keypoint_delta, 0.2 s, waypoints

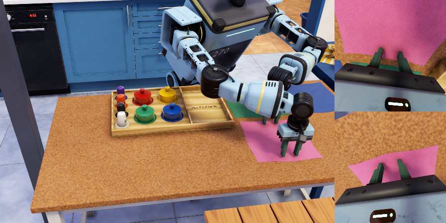R 452 818 922, 0 100 0, -100 0 -9, 39. L 433 819 1122, 0 100 0, -100 0 -8, 41. Base. Camera 838, 0 57 82, 100 0 0

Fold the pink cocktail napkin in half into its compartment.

R500504500 L500503500 B500500500
